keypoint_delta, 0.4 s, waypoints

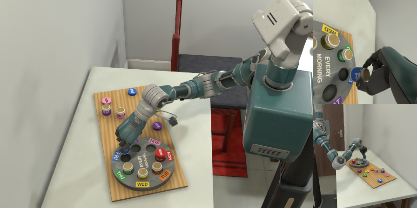R -102 999 823, -36 91 18, -47 -1 -88, 20, tips 15 22 124, 15 70 125, 6 45 63, -11 43 56, -22 42 51. Base. Camera 1110, 1 69 72, 100 -1 0

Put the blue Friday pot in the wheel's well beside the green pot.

R500533500492499487507500515t501508499i501492499m500499501r500500500l501500501 B500499500
